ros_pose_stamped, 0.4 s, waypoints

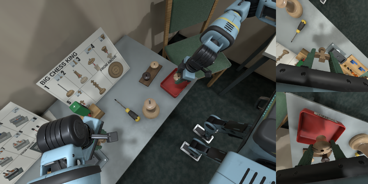R 419 -52 96, 30 18 -94, -51 86 0, 50. L 458 408 278, 0 1 -100, -45 89 1, 39. Base. Camera 297 295 762, 33 -21 -92, -75 -65 -12
right_pose: {position: {x: 0.4193, y: -0.0518, z: 0.0958}, orientation: {x: -0.258, y: 0.950, z: 0.048, w: 0.170}}
right_gripper: {position: 0.0501}
left_pose: {position: {x: 0.4583, y: 0.4076, z: 0.2784}, orientation: {x: -0.231, y: 0.973, z: 0.006, w: 0.000}}
left_gripper: {position: 0.0388}
base: {forward: 0.0000, left: 0.0000, turn_left: 0.000}

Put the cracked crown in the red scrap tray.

right_pose: {position: {x: 0.4241, y: -0.0530, z: 0.0506}, orientation: {x: -0.258, y: 0.950, z: 0.049, w: 0.170}}
right_gripper: {position: 0.0360}
left_pose: {position: {x: 0.4585, y: 0.4075, z: 0.2784}, orientation: {x: -0.231, y: 0.973, z: 0.006, w: 0.000}}
left_gripper: {position: 0.0238}
base: {forward: 0.0000, left: -0.0001, turn_left: 0.000}
